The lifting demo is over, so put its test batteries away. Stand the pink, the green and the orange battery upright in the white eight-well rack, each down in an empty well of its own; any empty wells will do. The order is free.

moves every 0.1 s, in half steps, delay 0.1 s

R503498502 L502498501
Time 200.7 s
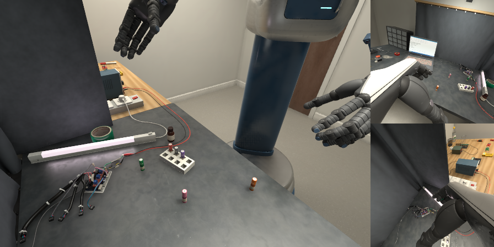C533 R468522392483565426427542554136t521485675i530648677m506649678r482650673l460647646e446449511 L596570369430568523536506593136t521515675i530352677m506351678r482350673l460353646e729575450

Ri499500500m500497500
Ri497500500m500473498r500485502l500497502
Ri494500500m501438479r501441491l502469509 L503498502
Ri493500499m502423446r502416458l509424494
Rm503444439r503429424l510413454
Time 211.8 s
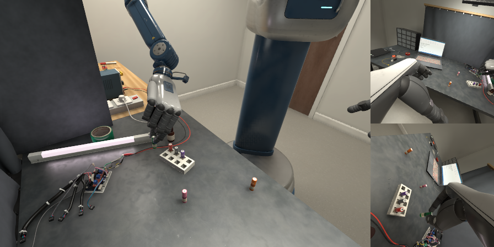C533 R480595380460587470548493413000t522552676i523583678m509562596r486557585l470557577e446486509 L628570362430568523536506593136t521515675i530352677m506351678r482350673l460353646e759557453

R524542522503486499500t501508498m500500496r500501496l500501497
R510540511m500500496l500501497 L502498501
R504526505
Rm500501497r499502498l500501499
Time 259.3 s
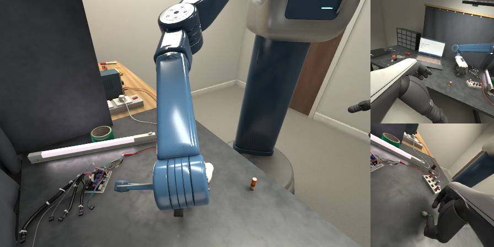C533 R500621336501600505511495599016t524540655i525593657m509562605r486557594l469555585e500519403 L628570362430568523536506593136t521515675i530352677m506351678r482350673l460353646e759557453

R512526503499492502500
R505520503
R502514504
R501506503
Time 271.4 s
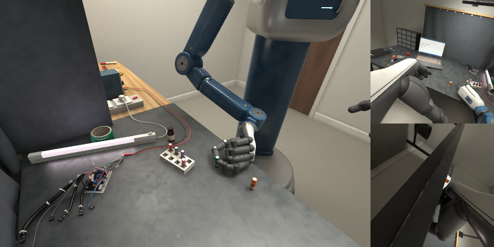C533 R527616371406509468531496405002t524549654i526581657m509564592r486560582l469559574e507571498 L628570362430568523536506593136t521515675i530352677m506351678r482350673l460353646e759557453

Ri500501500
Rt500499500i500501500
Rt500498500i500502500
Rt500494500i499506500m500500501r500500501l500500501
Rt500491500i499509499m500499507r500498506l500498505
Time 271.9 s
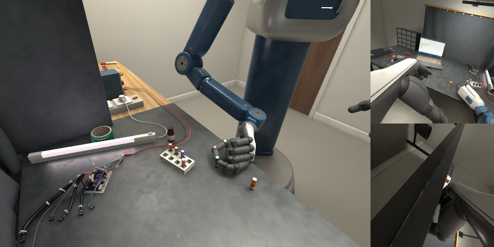C533 R527616371406509468531496405004t524548654i526583657m509564592r486560582l469559574e507571498 L628570362430568523536506593136t521515675i530352677m506351678r482350673l460353646e759557453

Rt499490500i498511499m500500508r500499506l500499505
Rt499489502i498511500m500500508r500499504l500500504
Rt498489505i498511502m500499507r500500503l500500502
R502498501t499493503r500500503l500500502
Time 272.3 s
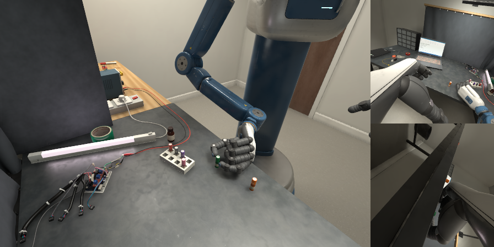C533 R527616371406509468531496405023t523535655i524596656m509563601r486558587l469558580e507571498 L628570362430568523536506593136t521515675i530352677m506351678r482350673l460353646e759557453

Rt500497500m500499503r500500503l500500502
Rr500500503l501500502
R499498502m500500501r500500503
Rl501499501
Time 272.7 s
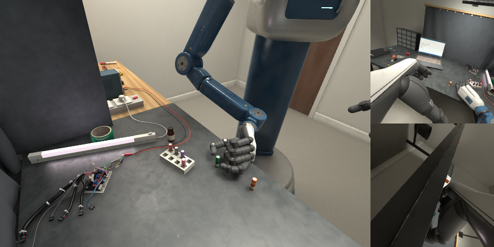C533 R527616371406509469531496405030t523530656i523602658m509562605r486558591l469557582e508571498 L628570362430568523536506593136t521515675i530352677m506351678r482350673l460353646e759557453

Rr500499502l500499501
Rl500499501
hold
R499496502l501499501
R499492502
R499488502
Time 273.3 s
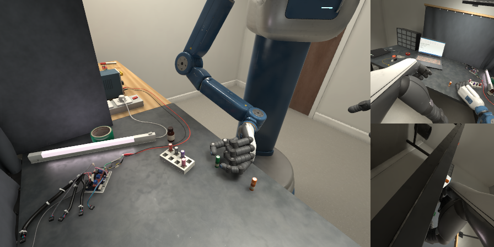C533 R527616371406509468531496405030t523530656i523602658m509562605r486557594l470556584e507571498 L628570362430568523536506593136t521515675i530352677m506351678r482350673l460353646e759557453

R501478503
R499466502
R499456502
R499454502
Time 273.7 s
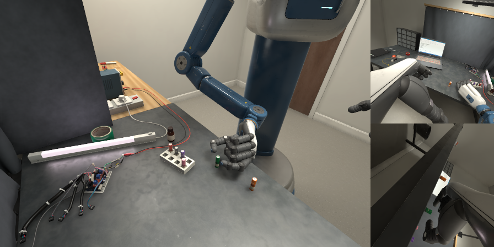C533 R527610371406509468531496405030t523530656i523602658m509562605r486557594l470555584e506570499 L628570362430567523536506593136t521515675i530352677m506351678r482350673l460353646e759557453

R499464502
hold
hold
hold
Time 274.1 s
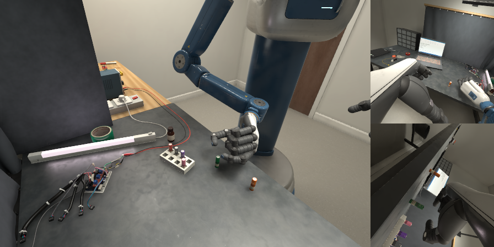C533 R527605371406509468531496405030t523530656i523602658m509562605r486557594l470555584e505570500 L628570362430568523536506593136t521515675i530352677m506351678r482350673l460353646e759557453

hold
Ri500501501
Rt501497505i499507508
Rt501483516i498521517
Rt501470520i498536517
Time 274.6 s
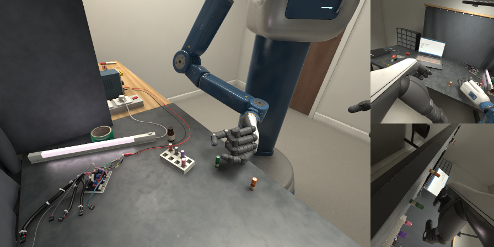C533 R527605371406509468531496405035t523528659i522607664m509562605r486557594l470555584e505570500 L628570362430568523536506593136t521515675i530352677m506351678r482350673l460353646e759557453

Rt502464514i500536509
Rt500472504i501521501
Rt497486499i501508499
Rt496493498i500502500
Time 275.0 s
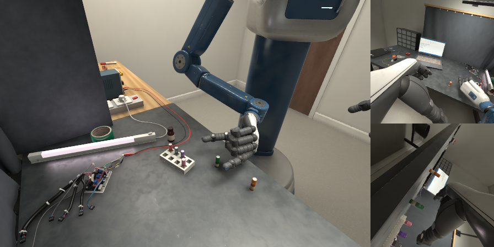C533 R527605371406509468531496405095t524488677i521647677m509562605r486557594l470555584e505570500 L628570362430568523536506593136t521515675i530352677m506351678r482350673l460353646e759557453

Rt498497499i500501500
R499496502499500497500t499503501i500499501
R501490503503500488500t500508501i500497501
R502482501507500474500t500511501i500493501
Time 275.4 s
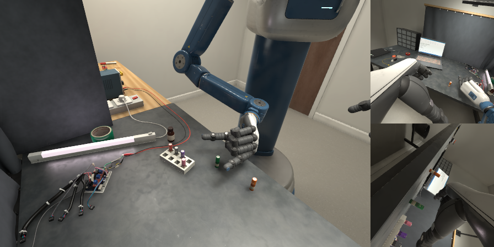C533 R527605371406510468531496405097t521487676i521647677m509562605r486557594l470555584e504569500 L628570362430568523536506593136t521515675i530352677m506351678r482350673l460353646e759557453

R503478502509500468500t500510500i500490501e481488504
R503476502510500466500t500509500i500490500
R503478502510500466500t500510500i500490500
R503480502508500465500t500511500i500490500
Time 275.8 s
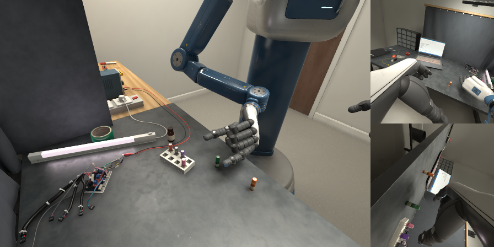C533 R528602371411534470531495405077t522500677i522634678m509562605r486557594l470555584e500567502 L628570362430568523536506593136t521515675i530352677m506351678r482350673l460353646e759557453

R503484502507500467500t500511500i500490500
R505488503509500468500t500511500i500490500
R503494502510500466500t500511500i500490500
R502500501510500466500t500510500i500489500
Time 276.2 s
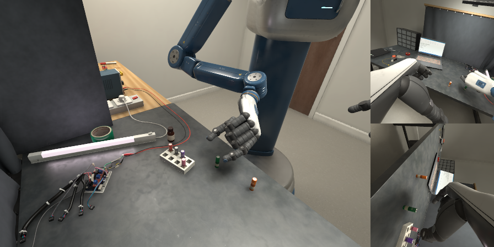C533 R530601371422556473529494405057t522514677i522621678m509562605r486557594l470555584e497565503 L628570362430567523536506593136t521515675i530352677m506351678r482350673l460353646e759557453

R499504502509500468500t500510500i500489500
R496506502507500467500t500509500i500489500e467478500
R497506501508498465500t500509500i500489500
R496508500510498466500t500500499i500497500m500500499r500500499
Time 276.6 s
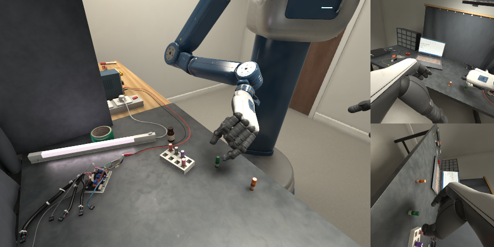C533 R531603371438575477528493404038t522526677i522608678m509562605r486557594l470555584e491560503 L628570362430567523536506593136t521515675i530352677m506351678r482350673l460353646e759557453

R496510500508500469500t500504499i500494499m500500496r500500496l500501497
R494508501505502477500t499500500i500498500m500500501r499500500l500500501
R499506502503500488500t500499500i499500500m500500502r500500501l500500501
Rt500503500i500497500m500500501r500500501l500500501
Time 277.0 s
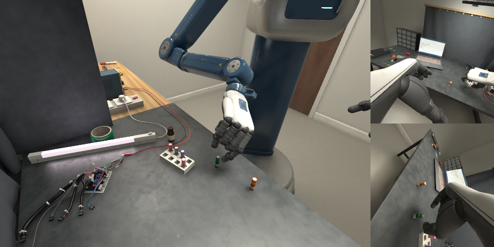C533 R531606371454587481527493404032t521529676i522602678m509561604r486557592l470556584e486557503 L628570362430568523536506593136t521515675i530352677m506351678r482350673l460353646e759557453

Rt500501500i500499500m500500501r500500501l501500500
Rt500501500i500499500
Rt500504500i500496500m500500498r500500498l501500499
Rt500499500i499500500m500501500r500501500l500500501
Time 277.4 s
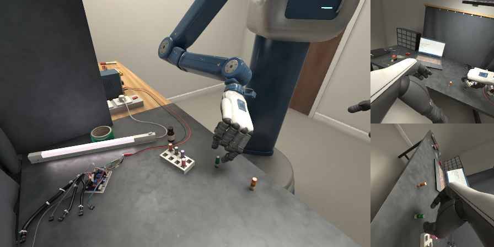C533 R531606371455587481528493404030t521530676i522601678m509561605r486557594l470556584e486557503 L628570362430568523536506593136t521515675i530352677m506351678r482350673l460353646e759557453

Rt500503500i500496500m500500499r500500499l500500499
Rt500499500i500502500m500500502r500500501l500500501
hold
hold
R500510504t500503500i500496500
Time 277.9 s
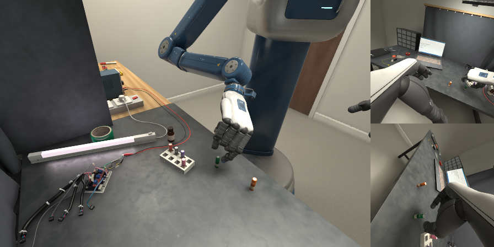C533 R531606371455587481528493404029t521531676i522602678m509561606r486557594l470556585e486557503 L628570362430568523536506593136t521515675i530352677m506351678r482350673l460353646e759557453

R500522504t500504500
R501530506
R502528504t500503500i500495500
R501522503t500503500
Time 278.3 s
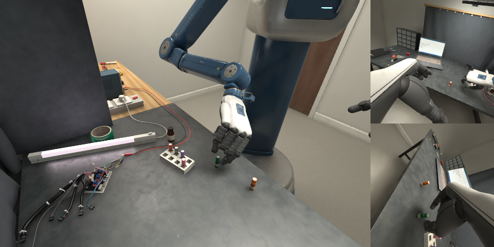C533 R531612372454587481527493404023t522535676i522597678m509561606r486557594l470556585e488558505 L628570362430568523536506593136t521515675i530352677m506351678r482350673l460353646e759557453

R499516502i500495500
Rt500503500i500495500
Rt500503500i500495500
R501498503t500503500i500495500
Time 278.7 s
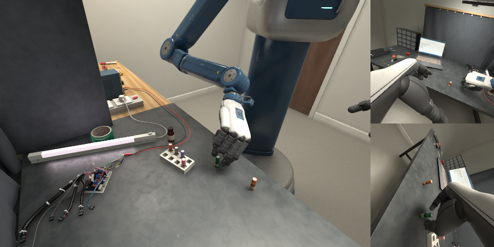C533 R531614372454587481527493404017t522538676i522591678m509561606r486557594l470556585e488558505 L628570362430568523536506593136t521515675i530352677m506351678r482350673l460353646e759557453

Rt499503500i500495500
Rt499503500i500495500
Rt499504500i500495500
Rt500504500i500495500
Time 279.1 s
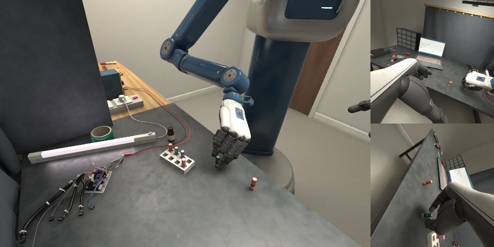C533 R531614372454587481527493404010t521542676i522585678m509561606r486557594l470556585e488558505 L628570362430568523536506593136t521515675i530352677m506351678r482350673l460353646e759557453

Rt500504500i500495500
Rt500504500i501494500
Rt500504500i501494500
Rt500504500i501494500
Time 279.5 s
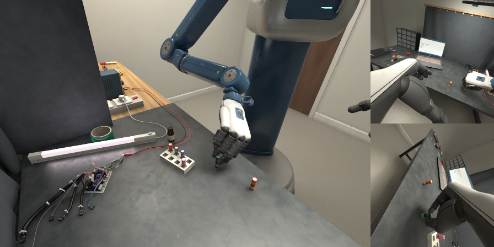C533 R531614372454587481527493404003t521546676i523579679m509561606r486557594l470556585e488558505 L628570362430568523536506593136t521515675i530352677m506351678r482350673l460353646e759557453

Rt500502500i500497499m500500499
Rt501505498i501493497m500500496r500500497l500500497
Rt501507498i501493497m500499495r500500496l501500496
Rt501510497i501491497m500500495r500500496l501501496
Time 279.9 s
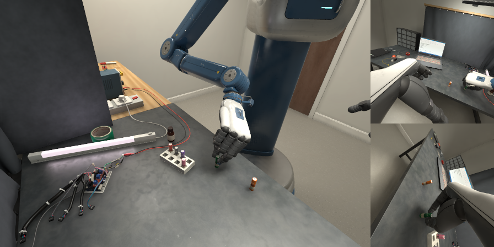C533 R531614372454587481527493404002t521546676i523577678m509561602r486557591l470556582e488558505 L628570362430568523536506593136t521515675i530352677m506351678r482350673l460353646e759557453

Rt501509498m500500495r500500496l501501496
Rm500500495r500500496l501501496
Rm500500496r500501496
R501496503t501510498m500500496r500501496l500501497
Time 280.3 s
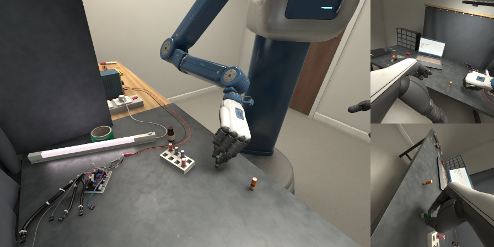C533 R531614372454587481527493404001t521547676i523577678m509561596r486557586l470557577e488558505 L628570362430568523536506593136t521515675i530352677m506351678r482350673l460353646e759557453

R499476502500502500500i501490497m500500496r500501496l500501497
R493452500500504500500i502490497m500500496r499501496l500501497
R481430500498510499500m500501496r499501497l500501497
R464422501500516500500r499502498
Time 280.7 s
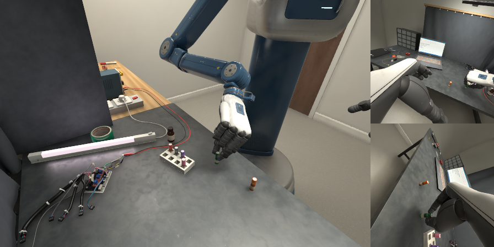C533 R529606372454587482524492403001t521547677i523577679m509562591r486558582l470558574e487557505 L628570362430568523536506593136t521515675i530352677m506351678r482350673l460353646e759557453

R437436502500520500500m500502498r500502498l500501498e473480490
R414462504502520501500
R407492504502520501500m500501499r500502499
R416514505502518501500
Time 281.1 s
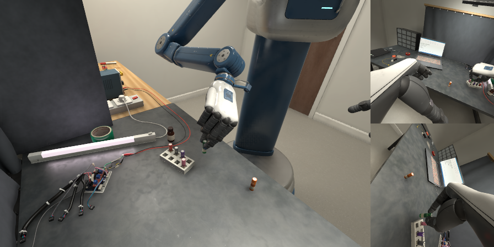C533 R513597373453587489511493401002t521547677i524577679m509564589r486560580l469559572e481552505 L628570362430568523536506593136t521515675i530352677m506351678r482350673l460353646e759557453

R445532505499512502500
R472544503499508502500
R492540502
R501528503
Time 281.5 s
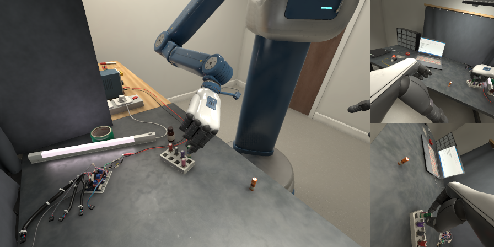C533 R505605374452588492504493400002t521547677i524577679m509564589r486561580l469559572e482552508 L628570362430568523536506593136t521515675i530352677m506351678r482350673l460353646e759557453

R502512504t502510497
hold
R502498501
hold
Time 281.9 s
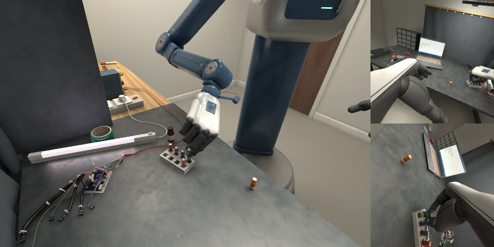C533 R505607374452587492504493400002t521547676i524577679m509564589r486561580l469559572e483553509 L628570362430568523536506593136t521515675i530352677m506351678r482350673l460353646e759557453

hold
hold
R501498503
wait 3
R500500500
R498502499
R498502499
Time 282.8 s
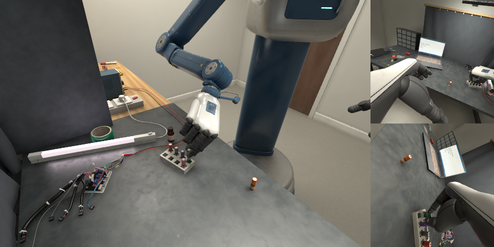C533 R505608373452587492504493400002t521547676i524577679m509564589r486561580l469559572e483553508 L628570362430568523536506593136t521515675i530352677m506351678r482350673l460353646e759557453

R499502502
R501504503
R501504503
R502504501
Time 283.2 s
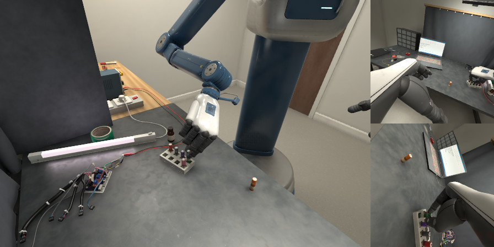C533 R505609374452587492504493400002t521547676i524577679m509564589r486561580l469559572e483553509 L628570362430568523536506593136t521515675i530352677m506351678r482350673l460353646e759557453

R502502501
R502502501
R499502502
R501506503
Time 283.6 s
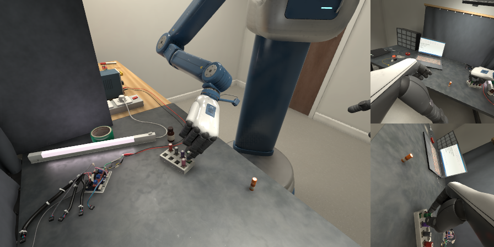C533 R505610373452587492504493400002t521547676i524577679m509564589r486561580l469559572e483553509 L628570362430568523536506593136t521515675i530352677m506351678r482350673l460353646e759557453

R501508503
R501508503
R499508502
R502508501
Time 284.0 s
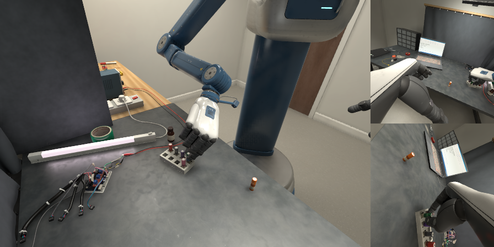C533 R505612373452587492504493400002t521547676i524577679m509564589r486561580l469559572e484554509 L628570362430568523536506593136t521515675i530352677m506351678r482350673l460353646e759557453

R502508501
R502504501
hold
R501498503
